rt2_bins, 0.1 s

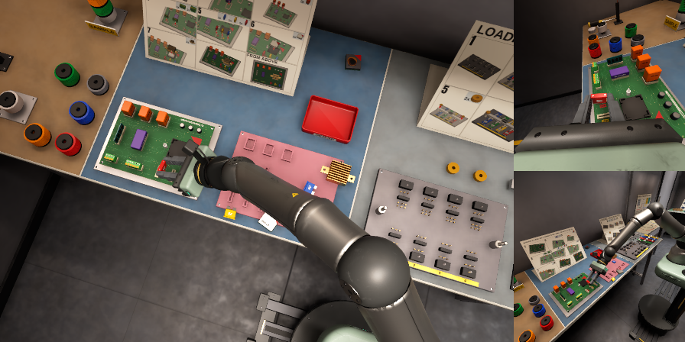R 349 685 77, -5 84 -54, 99 -4 -16, 28. Base. Camera 174 403 1048, 23 7 -97, 31 -95 0

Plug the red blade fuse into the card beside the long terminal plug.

0 127 132 122 132 119 132 254 128 128 128
